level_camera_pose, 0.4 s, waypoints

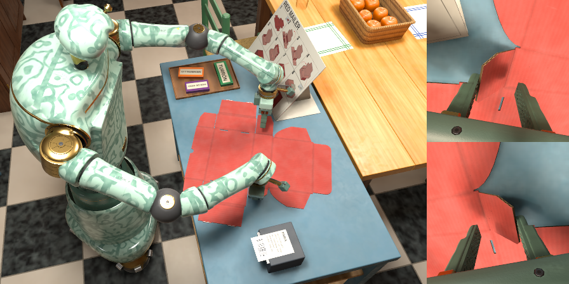R 138 1159 625, 4 98 21, -16 21 -96, 49. L 186 1158 924, -3 98 -20, -16 -20 -97, 49. Base. Camera 1213, 0 82 58, 100 1 0
R535790406504598521484521404049 L547789481497598480484480403049 B500500500

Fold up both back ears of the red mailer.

R536784417507592538485539409049 L545783471494592462485461409049
